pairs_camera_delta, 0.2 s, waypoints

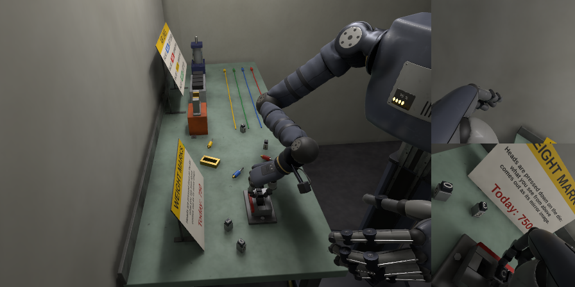R 141 164 862, 3 67 74, -100 3 1, 11, tips 15 29 124, 16 65 125, 7 45 63, -10 43 56, -22 41 51. L 201 108 384, -65 1 76, 71 -35 61, 96, tips 15 12 123, 21 -106 124, 4 -106 125, -13 -107 122, -28 -104 102. Base. Camera 714, -4 -80 -60

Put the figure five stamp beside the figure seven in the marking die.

R: position x=-3 y=-7 z=-15 rotation rx=-1.5 ry=+2.0 rz=+1.2 grip=+7 thumb thumb_x=+0 thumb_y=-8 thumb_z=+0 index index_x=+0 index_y=+8 index_z=+0 middle middle_x=+0 middle_y=+0 middle_z=+2 ring ring_x=+0 ring_y=-1 ring_z=+2 little little_x=+0 little_y=+0 little_z=+2 | L: position x=+0 y=+0 z=+0 | base forward=+0 left=+0 turn_left=+0.0
